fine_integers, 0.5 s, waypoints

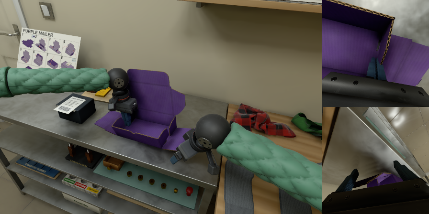R 703 -83 59, 35 31 -88, -81 57 -12, 101. L 811 204 15, -1 -16 -99, 13 98 -16, 2. Base. Camera 242 -136 563, 78 26 -57, 35 -94 5
70267,-8314,5938,-12622,23415,1489,10124,81095,20405,1543,1988,31224,-2531,204,0,0,0

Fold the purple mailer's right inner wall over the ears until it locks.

70189,-4949,7598,-12602,22587,-1321,10083,80931,20292,158,2150,31906,-1458,0,2,-3,-1
